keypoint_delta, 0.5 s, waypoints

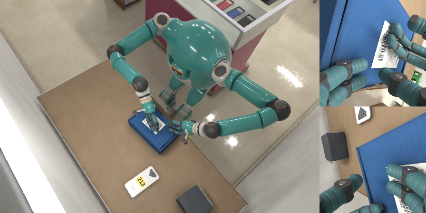R 45 1029 408, 35 59 -73, -27 81 53, 28, tips 0 -21 146, 12 24 148, -12 24 148. L 121 1039 427, -71 63 32, -57 -78 26, 13, tips 0 16 145, 12 -14 147, -12 -15 146. Base. Camera 1134, 5 89 46, 100 -6 0

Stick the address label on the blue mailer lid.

R534509491502494497501502501t500500500i500503501m500498500 L500505499496494502503503499t500499500i500493502m500496502 B500500500
